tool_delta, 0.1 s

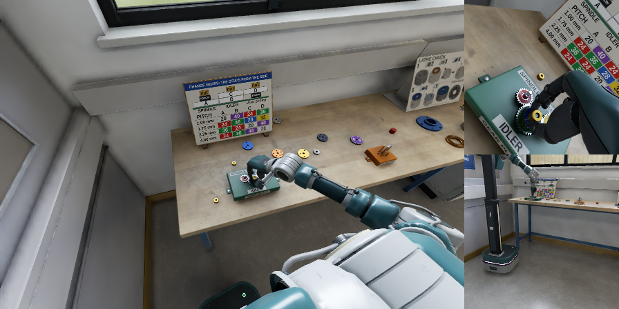R 90 667 416, -6 100 6, -61 -8 79, 21, tips 13 25 125, 24 55 126, 6 67 125, -10 40 66, -21 39 60. Base. Head -25 51. Camera 1601, 0 78 62, 100 0 0

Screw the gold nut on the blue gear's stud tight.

R499500499499496545487t502513497i499496498m500495499r500500498l500500498 B500500500
